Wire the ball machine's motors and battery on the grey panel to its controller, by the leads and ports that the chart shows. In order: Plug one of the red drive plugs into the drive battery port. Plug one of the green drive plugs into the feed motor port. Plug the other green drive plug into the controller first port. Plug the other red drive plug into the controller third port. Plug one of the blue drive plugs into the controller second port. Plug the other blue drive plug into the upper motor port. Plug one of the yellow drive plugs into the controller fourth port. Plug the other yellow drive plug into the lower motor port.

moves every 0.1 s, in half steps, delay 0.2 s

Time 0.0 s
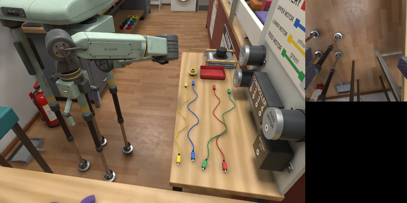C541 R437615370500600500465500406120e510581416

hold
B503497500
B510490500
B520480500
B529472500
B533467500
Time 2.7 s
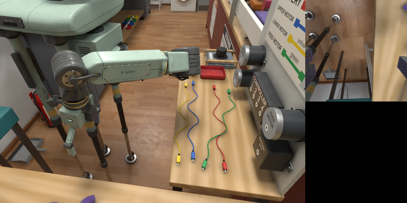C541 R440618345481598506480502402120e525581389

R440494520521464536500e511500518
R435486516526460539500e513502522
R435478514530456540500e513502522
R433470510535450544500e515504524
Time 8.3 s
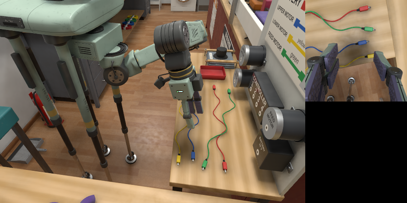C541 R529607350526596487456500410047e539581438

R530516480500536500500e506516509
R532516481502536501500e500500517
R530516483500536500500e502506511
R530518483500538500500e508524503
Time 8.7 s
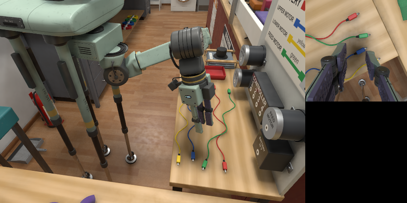C541 R536610345521596481431500428030e541584439

R532518484500536500500e510530500
R532518484500536500500e510530497
R532518484500538500500e508528496
R531520486500536500500
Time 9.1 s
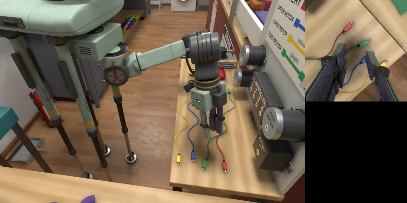C541 R542614342515596477416500446030e542590439

R530522487500536500500
R527524488500538500500
R526526489502536501500
R526528489503536500500
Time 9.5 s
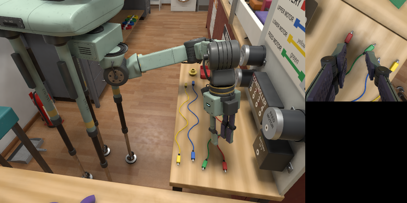C541 R548619339508596474404500472030e544596438

R522532491501536498500
R518532493500536500500
R512528497500534500500e502516497
R507522498500530500500
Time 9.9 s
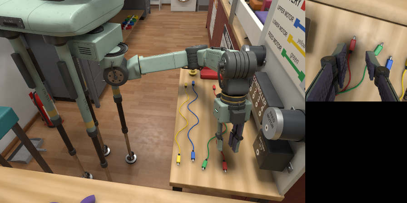C541 R553625337500597474400500499030e545603435

R503516500501520498500
R500510500500510500500
R500506500
hold
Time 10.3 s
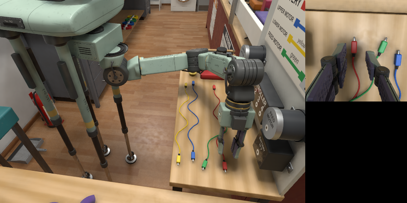C541 R554629337496597475401500515030e545605435

R500500500
hold
R500502500
R502518501500502500500
R505536504
R508550503500502500500
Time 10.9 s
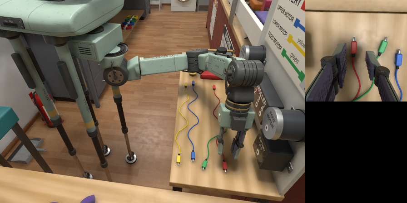C541 R554630337496597474401500515030e545606435

R506554502
R502546501
R500536500e500514510
R500524500
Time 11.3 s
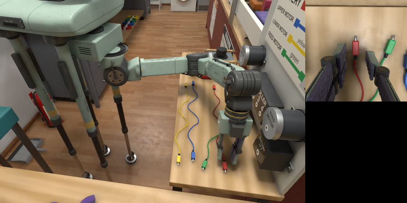C541 R555640337495597475401500516030e546613437

R499516502
R500508500
R500506500
R500506500500500500500
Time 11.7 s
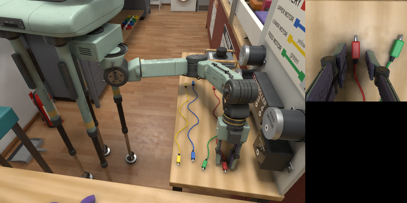C541 R555644337496597474401500516031e546614438

R500506500500500500470
hold
hold
hold
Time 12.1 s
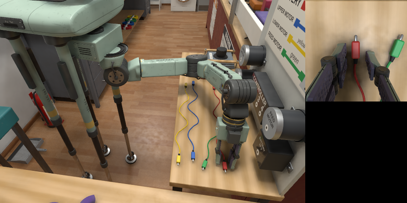C541 R555645337497597474401501516029e546614438

hold
hold
hold
hold
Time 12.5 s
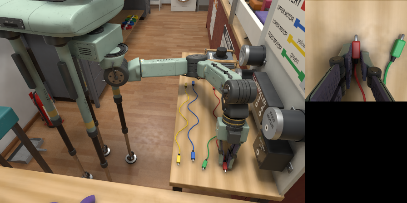C541 R555645337496597474401501516012e546614438

hold
hold
R498502499
R498500499
R500494500502494504500
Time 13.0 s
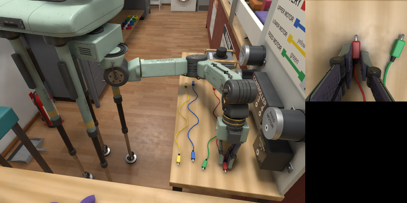C541 R555645337496597474401500516012e546614438

R500488500500484507500
R499484502500474510500
R500482503500468513500
R502482501499464514500
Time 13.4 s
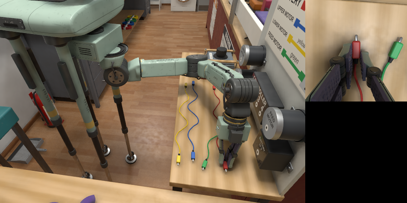C541 R555643338495596474400496505012e546613438

R503482502499464514500
R502482504498464516500e500492507
R502482504496464515500e499492514
R503484502495464514500
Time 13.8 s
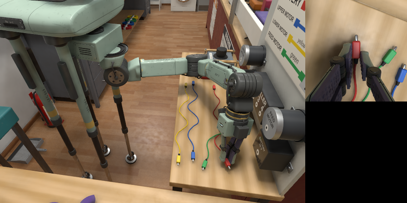C541 R555639338491595472403485479012e546612439

R502482501495464514500
R503484502495464514500
R505482504493464512500
R505482504492464511500
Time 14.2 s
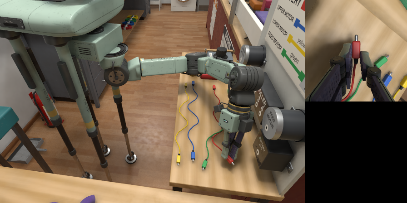C541 R556635339490593465416473452012e546612442

R504482501489464512500
R506484502489464512500e501500526
R506484502490464510500
R508484503490464510500
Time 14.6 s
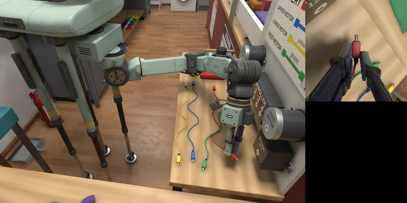C541 R557631339493590457432464436012e545613447

R510486500488464509500
R513484500487464508500
R511486498487466508500
R514488495487466508500e498502519
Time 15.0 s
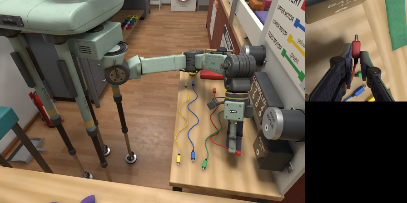C541 R559628339500586448454454424012e545614451

R516492495486464505500e497498518
R514496495488464503500e497502518
R511498496488468503500e499504514
R508500496492480501500
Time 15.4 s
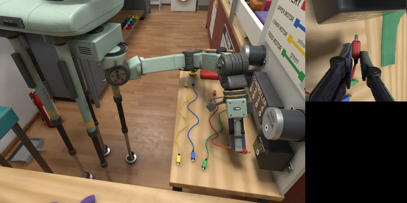C541 R562626338511580442477445420012e544615455

R505500496494490501500
hold
hold
R507502500
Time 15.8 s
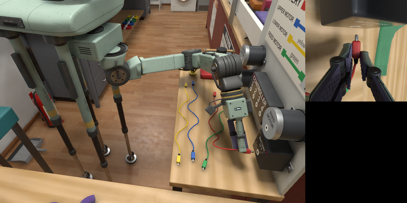C541 R563626338516578439486441420012e544616456

R514502501
R516502499
R515500496
R515500496
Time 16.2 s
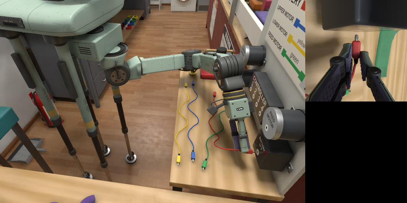C541 R566626338516578439486441420012e544616456

R518500496
R520500497
R521500496500498497500
hold
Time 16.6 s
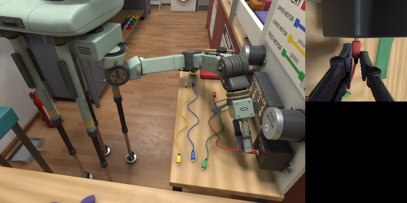C541 R568626337515578440486441420012e544616455

hold
R504500498
R497500500
hold
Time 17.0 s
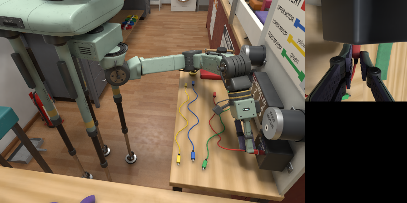C541 R569626337516578440487442420012e544616455

R497500500
hold
hold
R497500500500500500518
hold
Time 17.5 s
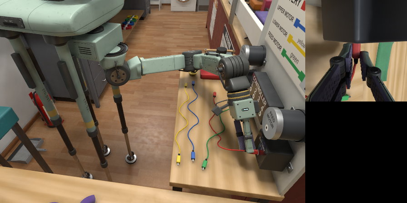C541 R569626337517578440486441420012e544616455

hold
hold
hold
hold
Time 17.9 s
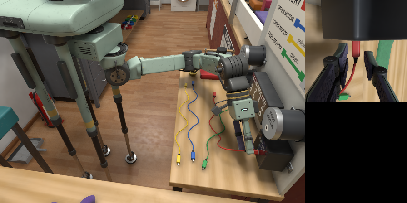C541 R568626337517578440486441420030e544616455

hold
R499498502
R496494505502504501500
R492492507503508500500
R487492508506516499500
R481492508508526499500e502488494
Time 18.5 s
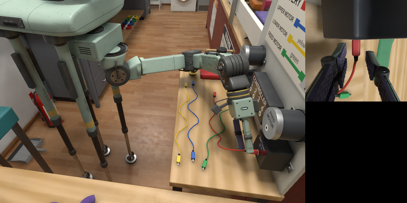C541 R567625338515579440484442420030e544616455

R478492506510534500500
R478492506511536498500
R478496506512536497500
R476496505512538497500
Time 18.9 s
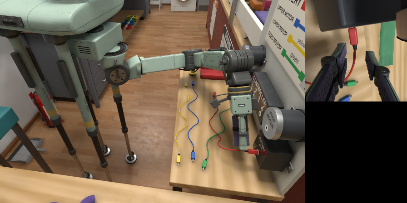C541 R563624340503582444466448422030e544614453

R476496505512536497500
R476496505511536496500e502480481
R478498503512536494500
R478498503510536493500
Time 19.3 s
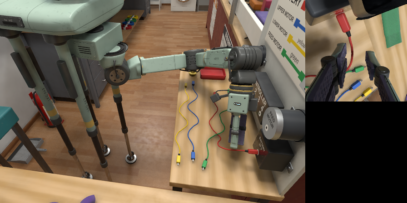C541 R558623341491587452444456430030e545611449

R476496502510536493500
R476500502510534493500
R477500500509536492500
R477502500509536492500
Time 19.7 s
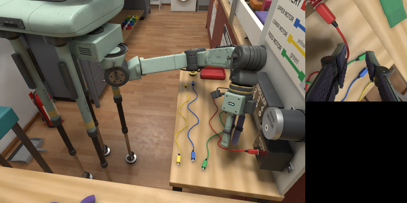C541 R552623341484592463423465447030e545608443

R477500500509536492500
R477500500507536490500e500486480
R477502500506536489500e498474489
R478504499506534489500e495462496
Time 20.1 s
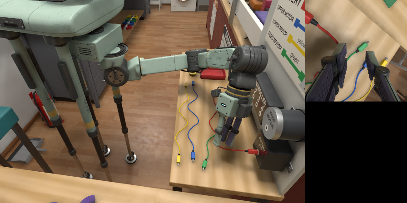C541 R548623341482594472410472465030e545606438

R478506499506536489500e496470489
R480504497506536489500
R481506496503534490500e499488482
R482510494503534490500e496476492
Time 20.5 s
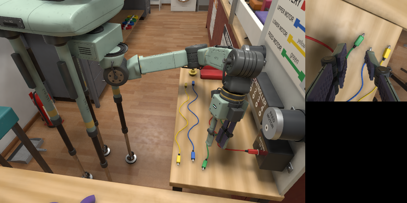C541 R544623341484597480402481489030e545600436

R484514495501536488500e496476492
R489516494501534488500e498492489
R494520495501534488500e500502490
R498522496500536487500
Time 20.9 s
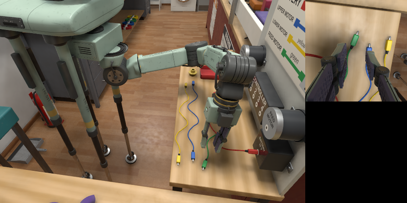C541 R540626340487598485402489515030e544597434

R500520497500534487500
R500516497498532489500
R500512497499524492500
R500506500498512496500
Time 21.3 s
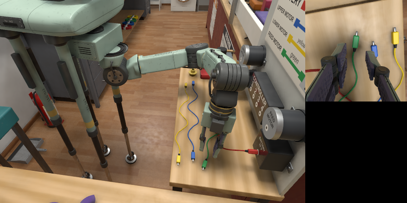C541 R540631339493599487409499542030e544599432

R500504500498506499500
R502502501500502500500
hold
hold
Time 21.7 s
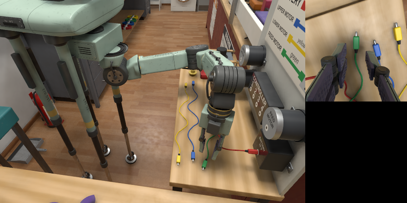C541 R540632339494599487411500545030e545600433

R500514500
R498532499
R498544499e503518510
R498544499
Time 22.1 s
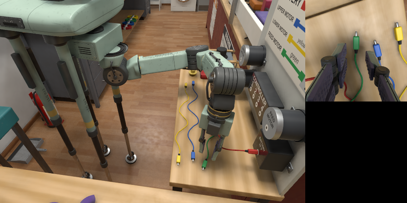C541 R540635339494599487411500545030e545602433

R500542500
R500534500
R500524500
R500514500
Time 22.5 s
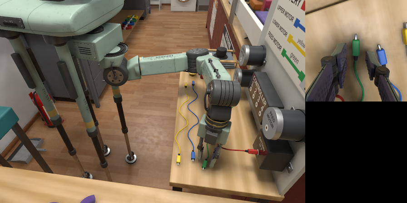C541 R540644339494599487411500545030e545606434

R500508500
hold
hold
R500504500500500500470
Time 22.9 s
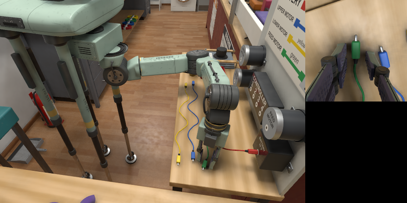C541 R540645339494599487411500545030e546607434

hold
hold
hold
hold
hold
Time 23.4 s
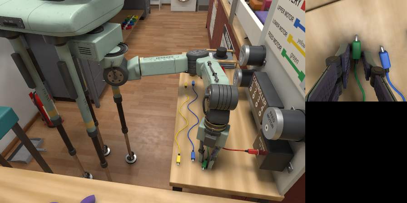C541 R540645339494599487411501545013e546607434

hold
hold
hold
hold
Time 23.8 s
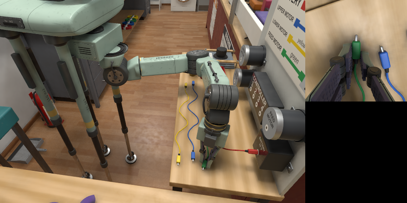C541 R540645339494599487411501545012e546607434

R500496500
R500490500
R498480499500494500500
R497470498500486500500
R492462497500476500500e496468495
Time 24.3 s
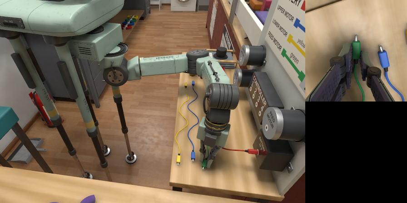C541 R540643339494599487410500544012e545606434

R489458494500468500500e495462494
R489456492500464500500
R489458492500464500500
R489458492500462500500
